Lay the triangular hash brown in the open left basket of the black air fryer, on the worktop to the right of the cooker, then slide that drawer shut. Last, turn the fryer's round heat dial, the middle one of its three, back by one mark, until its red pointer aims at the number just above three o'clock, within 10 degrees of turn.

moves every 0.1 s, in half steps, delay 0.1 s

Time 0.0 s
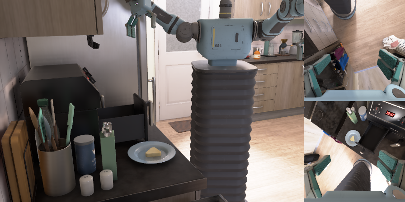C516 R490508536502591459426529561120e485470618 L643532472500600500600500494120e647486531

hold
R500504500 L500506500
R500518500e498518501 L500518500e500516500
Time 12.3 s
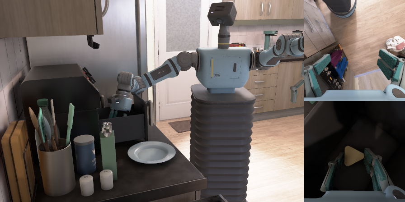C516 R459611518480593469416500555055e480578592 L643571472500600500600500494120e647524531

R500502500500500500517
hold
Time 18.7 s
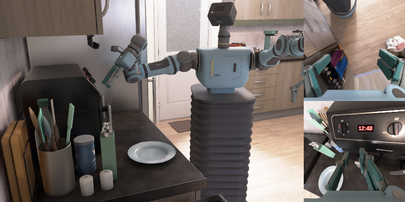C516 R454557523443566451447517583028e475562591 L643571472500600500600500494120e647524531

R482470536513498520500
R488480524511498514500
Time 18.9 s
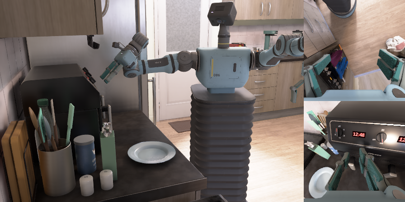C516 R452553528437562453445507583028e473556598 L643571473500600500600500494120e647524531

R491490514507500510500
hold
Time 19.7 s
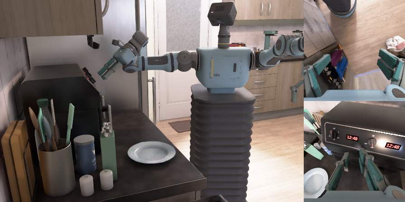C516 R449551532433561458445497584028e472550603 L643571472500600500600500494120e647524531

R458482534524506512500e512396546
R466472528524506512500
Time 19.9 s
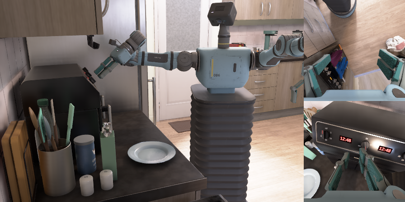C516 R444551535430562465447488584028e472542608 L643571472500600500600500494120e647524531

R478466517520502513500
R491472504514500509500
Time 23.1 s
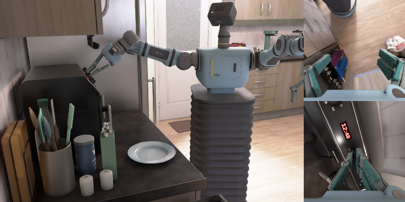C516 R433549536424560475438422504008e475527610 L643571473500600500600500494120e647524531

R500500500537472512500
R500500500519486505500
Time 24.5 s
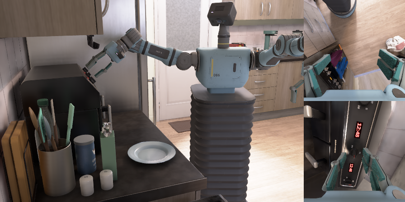C516 R438546538424559475450421465050e477523611 L643571472500600500600500494120e647524531

R547464515500500497513
R531474511500500497500
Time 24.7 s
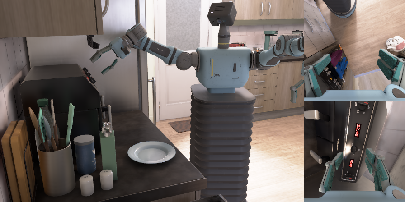C516 R444541540423559475450421465065e480517613 L643571472500600500600500494120e647524531

R518484507
R507494502
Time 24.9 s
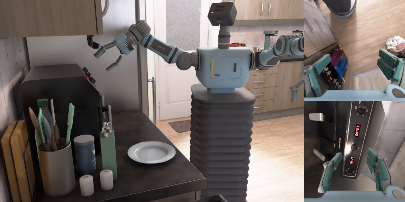C516 R448538541424560475450421465070e482512614 L643571473500600500600500494120e647524531

hold
hold
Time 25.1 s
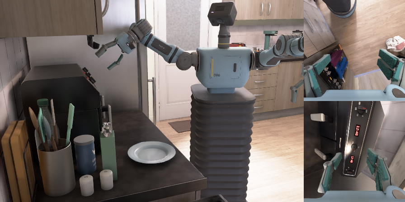C516 R449537541424560475450421465070e483511615 L643571473500600500600500494120e647524531

hold
R501498502
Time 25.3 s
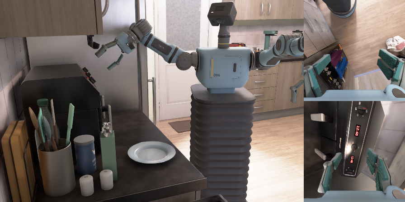C516 R448538541424560475449421465070e483511615 L643571472500600500600500494120e647524531

hold
hold
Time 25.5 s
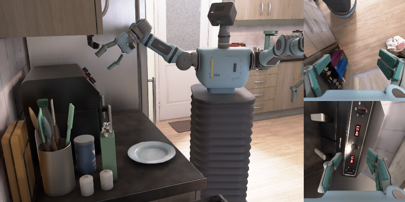C516 R449537542424560475449421465070e483511615 L643571472500600500600500494120e647524531

hold
hold
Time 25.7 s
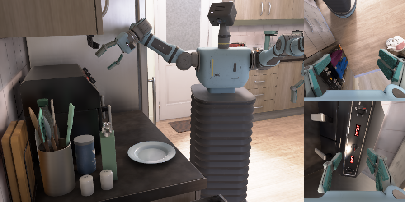C516 R449537542424560475449421465070e483511615 L643571472500600500600500494120e647524531

hold
hold
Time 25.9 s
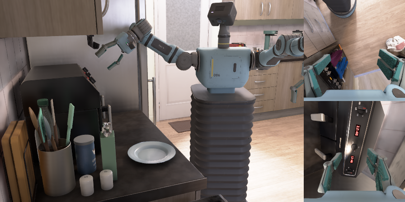C516 R448537542424560475449421465070e483511615 L643571472500600500600500494120e647524531

hold
hold
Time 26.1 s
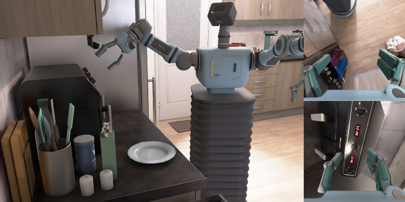C516 R448537542424560475449421465070e483511615 L643571472500600500600500494120e647524531

done
